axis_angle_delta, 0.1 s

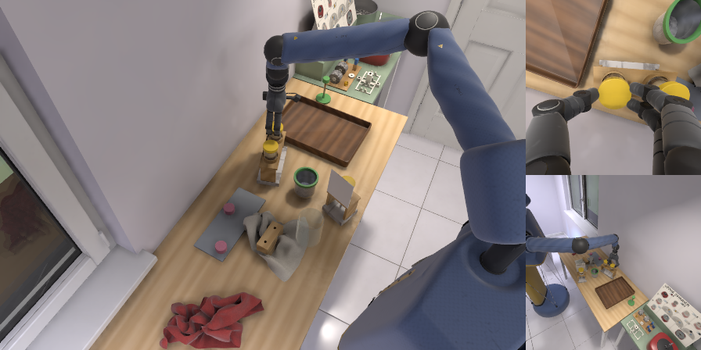R 911 -177 190, 0 1 -100, -70 71 1, 47, tips 0 -35 176, 15 35 177, -15 34 177. Base. Camera 27 481 1294, 51 -34 -79, -56 -83 0

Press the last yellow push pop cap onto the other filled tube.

position: -0.1 -0.1 -0.3; rotation: -0.81 0.58 -0.08 0.2; gripper: 3.3; thumb: 0.0 2.6 -0.8; index: 0.0 -2.1 -0.5; middle: 0.0 -1.8 -0.4
base: 0.0 0.0 0.0
